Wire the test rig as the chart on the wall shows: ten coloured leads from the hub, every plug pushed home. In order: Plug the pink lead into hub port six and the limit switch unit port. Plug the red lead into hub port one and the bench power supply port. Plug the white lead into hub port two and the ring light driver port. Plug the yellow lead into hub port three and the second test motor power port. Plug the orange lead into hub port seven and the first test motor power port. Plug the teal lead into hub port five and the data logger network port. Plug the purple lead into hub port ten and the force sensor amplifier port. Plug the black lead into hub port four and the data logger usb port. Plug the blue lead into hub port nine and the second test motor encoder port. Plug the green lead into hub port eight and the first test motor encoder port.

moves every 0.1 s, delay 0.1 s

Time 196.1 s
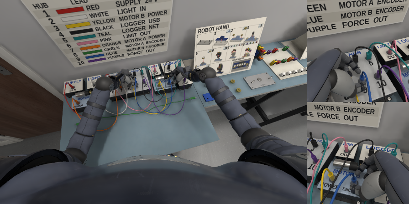C563 R523644361443582491484500599010t514529624i515565625m506542572r490541564l479539559e590612269 L468641358555582514525500403010t515471625i515435626m506456574r490460566l479461560e421624254 E500563

R507480499 L489469484498500510500
R506480498500500499500r500499501 L485477478496500515500
R504480496501499493500m500501501 L480488477495500516500
R501482494503499486500 L477497479496500516500
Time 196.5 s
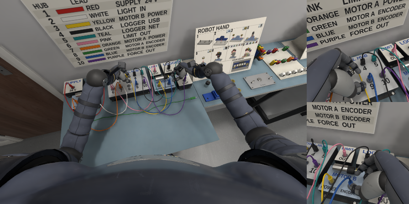C563 R525636360445583491484500599010t514529624i515565625m506543574r490540566l479539560e594610271 L462630351541590511525500403010t515471625i515435626m506456574r490460566l479461560e416622256 E500563

R503486492503500482500 L476503479496500516500
R506490490503500482500 L475504480496500515500
R509495489504499482500 L476504480496500514500
R511499489504499482500 L477504480496500515500
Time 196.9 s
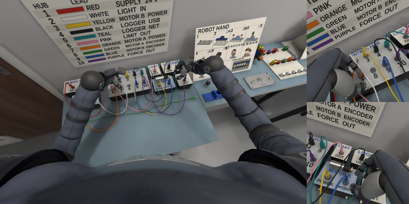C563 R528631356467594496483499599010t514529624i515565625m506544574r490540566l479539560e596607273 L451631342520598506526501403010t515471625i515435626m506456574r490460566l479461560e410620252 E500563

R512501490504500482500 L476504480496499515500
R511503490503500482500 L475505480496499515500
R510505490503499482500 L476505480496500515500
R511505490503499482500 L476504480496500515500
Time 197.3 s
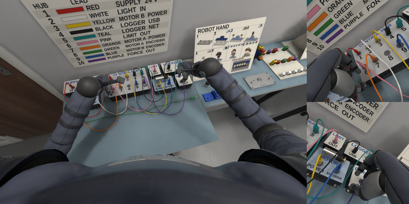C563 R535632352497600502482498598010t514529624i515565625m506544574r490540566l479539560e598606273 L438633332495600500526501403010t515471625i515435626m506456574r490460566l479461560e403618248 E500563

R511506491504499482500 L476505480496500514500e481491492
R511507491504500482500 L476505481496500514500e481490491
R511507491504500482500 L476506480496499515500e484490490
R511507491503500481500 L476506480496499515500
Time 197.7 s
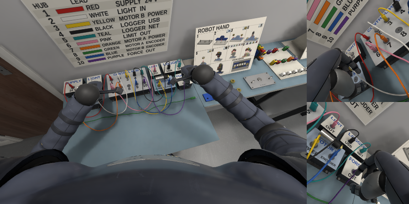C563 R540634349520598507481497598010t514529624i515565625m506544574r490540566l479539560e598605273 L428635324476597495526502404010t515471625i515435626m506456574r490460566l479461560e395613244 E500563

R511509491503499481500 L477507480496500515500
R510509491504499482500 L476508481496500515500
R510510491504500482500 L476509481496500515500
R510511491504500482500 L476510481496499515500
